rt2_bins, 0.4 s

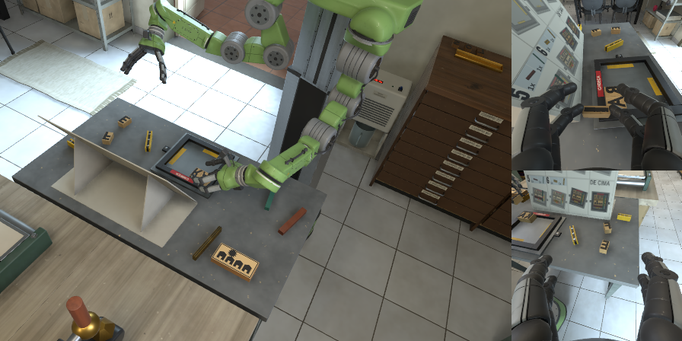R 420 -448 138, 69 40 -60, 50 -87 0, 126, tips 18 -74 147, 18 74 147, -18 74 146, -18 -74 147. L 565 36 97, 18 -81 -55, -98 -18 -5, 58, tips 18 37 147, 18 -37 147, -18 -27 146, -18 27 147. Base. Camera 1123 582 1007, -56 -37 -74, -66 74 14

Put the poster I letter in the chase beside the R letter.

0 128 128 128 128 128 128 0 128 128 128 128 128 128 128 128 128 128 128 128 112 69 127 129 124 141 138 128 128 128 128 128 128 128 128 128 128 128 128 128 128 128
